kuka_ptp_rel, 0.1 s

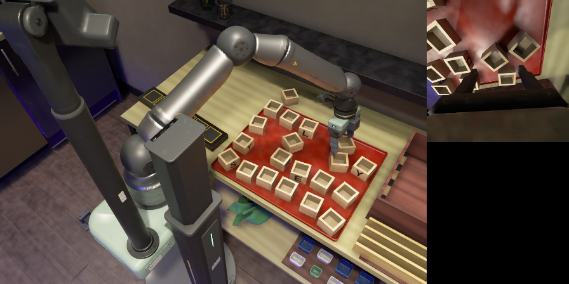R joints 106 52 -30 79 18 50 -128, -345 -506 898, -18 3 -98, -14 -99 -1, 84. Torso joints 525. Base. Camera -509 296 1795, 44 -47 -76, -78 -62 -7

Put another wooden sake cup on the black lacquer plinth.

PTP_REL {A1 2.35, A2 2.44, A3 0.33, A4 -4.65, A5 -0.13, A6 1.83, A7 -0.41}
